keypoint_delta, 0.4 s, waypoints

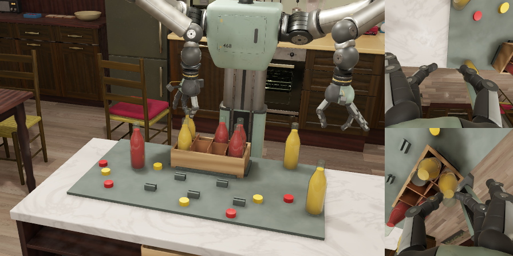R -5 614 1534, -3 100 4, -49 -5 87, 19, tips 0 -19 144, 23 78 145, 0 18 146, -23 85 142. L 490 559 1307, -1 100 1, -96 -1 28, 45, tips 0 32 145, 23 -100 131, 0 -31 147, -23 -100 131. Base. Camera 824, 1 41 91, 100 -1 0

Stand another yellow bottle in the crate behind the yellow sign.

R501514501493500512508502486t500530485i500500500m500456472r500500500 L501500501504500498495499501t500500500i500497497m500499500r500496496 B500500500
